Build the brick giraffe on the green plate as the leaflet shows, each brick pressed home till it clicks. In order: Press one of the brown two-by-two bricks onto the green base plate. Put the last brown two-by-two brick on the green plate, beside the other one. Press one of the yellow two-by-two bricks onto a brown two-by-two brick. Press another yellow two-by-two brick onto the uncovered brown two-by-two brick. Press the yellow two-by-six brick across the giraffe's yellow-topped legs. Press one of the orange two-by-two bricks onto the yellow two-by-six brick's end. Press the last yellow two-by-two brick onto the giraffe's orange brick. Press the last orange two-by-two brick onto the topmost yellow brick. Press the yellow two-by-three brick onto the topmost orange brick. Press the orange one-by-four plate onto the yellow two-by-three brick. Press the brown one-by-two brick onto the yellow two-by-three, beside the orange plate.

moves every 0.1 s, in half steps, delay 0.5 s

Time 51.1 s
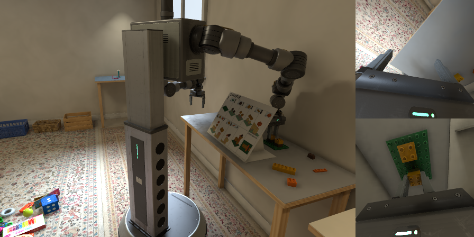C519 R640636547500600500405500469031e631529501 L539625675500600500575500434110e482581624

R499502499500500500522
hold
R500502500
hold
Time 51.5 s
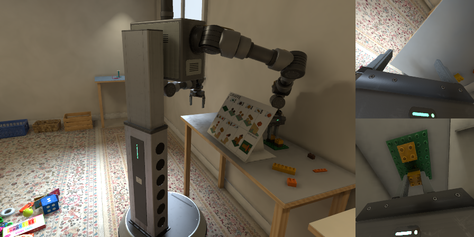C519 R640636547500600500405500469031e631529500 L539626676500600500575500434110e482582624

hold
hold
hold
hold
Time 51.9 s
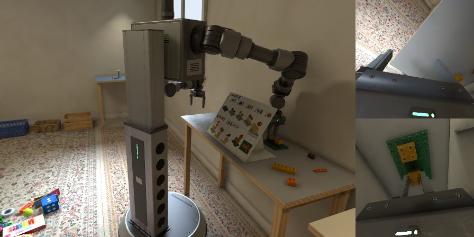C519 R639636547500600500405500469042e631529500 L539626676500600500575500434110e482582624

R500484497500498500500
R503466489500496500500
R513456462500492500500
R518456431500484500500
R524462411500478500500e497456415
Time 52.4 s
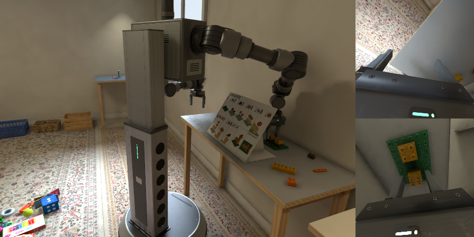C519 R640636547500600500405500469053e631529500 L539626676500600500575500434110e482582624

R527472400500476500500e493456417
R528478395500476500500e484464411
R525480395499476501500e479474414
R517484393499474501500e475474415
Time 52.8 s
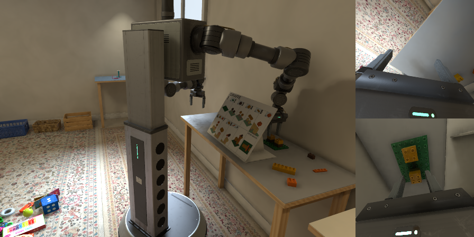C519 R641629542501600500407500464053e632523491 L539626676500600500575500434110e482582624

R501494391500474500500e470476417
R479506397500474500500
R460516404500474500500
R446526410500474500500
